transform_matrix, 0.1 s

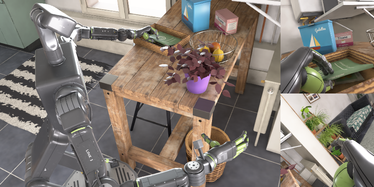R 559 -402 117, 44 87 -23, 90 -42 12, 96, tips 15 -27 114, 21 121 114, 4 121 116, -12 122 112, -29 119 91. L 595 495 46, 66 -27 -70, -74 -39 -55, 11, tips 12 -29 124, 23 -53 123, 7 -58 124, -10 -43 55, -22 -41 51. Camera 139 -993 949, 15 74 -66, 95 -28 -10
right matrix: -0.009 0.898 0.440 0.559 0.262 -0.422 0.868 -0.402 0.965 0.123 -0.231 0.117; gripper: 0.096; thumb: 0.015 -0.027 0.114; index: 0.021 0.121 0.114; middle: 0.004 0.121 0.116; ring: -0.012 0.122 0.112; little: -0.029 0.119 0.091
left matrix: 0.124 -0.737 0.665 0.595 -0.880 -0.391 -0.270 0.495 0.458 -0.552 -0.697 0.046; gripper: 0.011; thumb: 0.012 -0.029 0.124; index: 0.023 -0.053 0.123; middle: 0.007 -0.058 0.124; ring: -0.010 -0.043 0.055; little: -0.022 -0.041 0.051

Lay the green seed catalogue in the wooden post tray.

right matrix: -0.009 0.898 0.440 0.560 0.261 -0.422 0.868 -0.402 0.965 0.123 -0.230 0.117; little: -0.028 0.119 0.090
left matrix: 0.125 -0.739 0.662 0.595 -0.879 -0.392 -0.271 0.496 0.460 -0.548 -0.699 0.046; gripper: 0.029; thumb: 0.015 -0.022 0.124; index: 0.023 -0.067 0.125; middle: 0.007 -0.070 0.125; ring: -0.010 -0.041 0.059; little: -0.022 -0.041 0.054
